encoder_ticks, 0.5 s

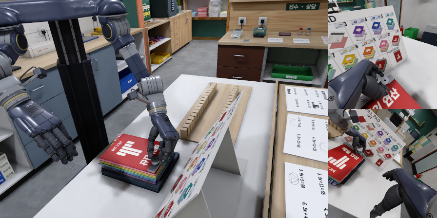R joints 23 66 -51 76 58 -80 -8, 605 -78 201, 1 0 -100, 73 69 0, 96, tips 15 -12 123, 21 106 124, 4 106 125, -13 107 122, -28 104 102. L joints 32 34 -40 86 18 -65 48, 625 183 85, 21 -44 -87, -90 -43 0, 19, tips 14 -23 125, 15 -71 125, 6 -44 71, -10 -41 63, -22 -40 58. Torso joints 573. Base. Camera 1156 34 562, -83 29 -48, 36 93 -6
2310,2802,1466,2908,2710,1137,1957,96,15,-12,123,21,106,124,4,106,125,-13,107,122,-28,104,102,2407,2429,1590,3023,2258,1308,2592,19,14,-23,125,15,-71,125,6,-44,71,-10,-41,63,-22,-40,58,573,0,0,2048

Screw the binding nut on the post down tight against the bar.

2310,2803,1467,2906,2710,1137,1957,96,15,-12,123,21,106,124,4,106,125,-13,107,122,-28,104,102,2303,2330,1611,3080,1897,1298,3070,19,15,-23,125,15,-71,125,6,-44,75,-10,-40,65,-21,-39,59,573,0,0,2048
